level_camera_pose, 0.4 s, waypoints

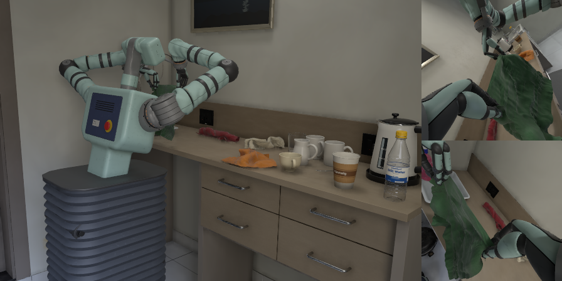R -144 142 1862, -22 97 -9, 52 19 83, 0, tips 12 34 106, 17 41 105, 5 40 107. L -278 143 2000, 25 97 1, -95 24 20, 0, tips 13 -33 106, 17 -43 106, 5 -39 106. Base. Camera 1259, 0 20 98, 100 -2 0
R464536715478597491552519583000t500500500i500500500m500500500 L431536750525597501405524520000t500500500i500500500m500500500 B500500500

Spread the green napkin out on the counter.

R463536715478597490551521583000t502522492i499487494m498492495 L430536750525597500405524519000t502477491i499514494m499507496
